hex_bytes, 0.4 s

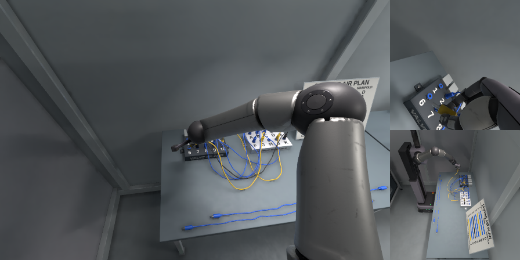R -9 516 421, 7 100 4, -23 -2 97, 3, tips 14 28 104, 14 50 106, 6 37 55, -8 35 49. Base. Camera 679, 0 72 70, 100 0 0

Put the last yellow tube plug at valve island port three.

6EE9628097F85E77D8FFF800800800800800800800800800800800800804800800
